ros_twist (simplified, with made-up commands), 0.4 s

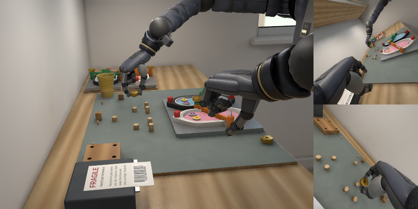R 673 -63 78, 0 0 -100, 96 27 0, 12, tips 15 28 124, 15 65 125, 6 44 64, -9 41 57, -21 41 52. L 518 372 146, 19 -35 -92, -43 81 -40, 22, tips 14 -21 124, 15 -72 125, 6 -44 74, -10 -41 66, -21 -40 59. Base. Camera 682 869 360, -8 -94 -33, -99 10 -3

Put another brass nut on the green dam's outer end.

right_twist: {linear: {x: -0.098, y: -0.025, z: 0.047}, angular: {x: -0.02, y: 0.01, z: 0.83}}
right_gripper: {position: 0.000}
right_thumb: {thumb_x: 0.000, thumb_y: 0.000, thumb_z: 0.000}
right_index: {index_x: 0.000, index_y: 0.000, index_z: 0.000}
right_middle: {middle_x: 0.000, middle_y: 0.003, middle_z: -0.004}
right_ring: {ring_x: -0.002, ring_y: 0.006, ring_z: -0.004}
right_little: {little_x: 0.000, little_y: 0.000, little_z: 0.000}
left_twist: {linear: {x: 0.000, y: 0.000, z: 0.000}, angular: {x: 0.00, y: 0.00, z: 0.00}}
left_gripper: {position: 0.022}
left_thumb: {thumb_x: 0.000, thumb_y: 0.000, thumb_z: 0.000}
left_index: {index_x: 0.000, index_y: 0.000, index_z: 0.000}
left_middle: {middle_x: 0.000, middle_y: 0.000, middle_z: 0.000}
left_ring: {ring_x: 0.000, ring_y: 0.000, ring_z: 0.000}
left_little: {little_x: 0.000, little_y: 0.000, little_z: 0.000}
cmd_vel: {linear: {x: 0.000, y: 0.000}, angular: {z: 0.000}}
